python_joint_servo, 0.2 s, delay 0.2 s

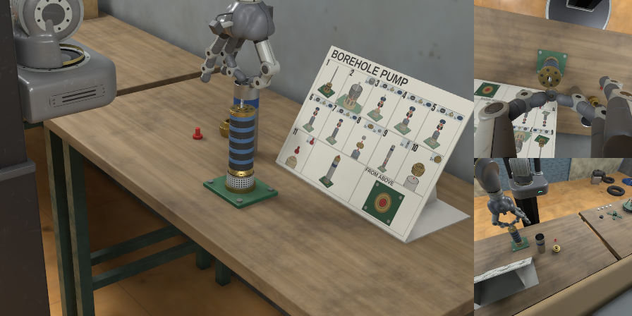R joints 14 10 -13 130 -8 47 -138, 409 -172 246, 0 1 -100, -10 99 1, 15, tips 0 -23 158, 30 95 176, 0 16 161, -30 99 175. Torso joints 794. Base. Camera -523 -1358 806, 55 71 -44, 80 -60 2
arm.servo_j([0.245, 0.169, -0.230, 2.266, -0.146, 0.828, -2.416])
arm.gripper.move(0.015)
arm.move_thumb(0.000, -0.023, 0.158)
arm.move_index(0.030, 0.095, 0.176)
arm.move_middle(0.000, 0.016, 0.161)
arm.move_ring(-0.030, 0.099, 0.175)
torso.move(0.794)
base.move(0.000, 0.000, 0.000)

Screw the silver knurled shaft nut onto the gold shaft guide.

arm.servo_j([0.263, 0.142, -0.244, 2.299, -0.161, 0.819, -2.440])
arm.gripper.move(0.000)
arm.move_thumb(0.000, -0.018, 0.156)
arm.move_index(0.030, 0.094, 0.177)
arm.move_middle(0.000, 0.008, 0.157)
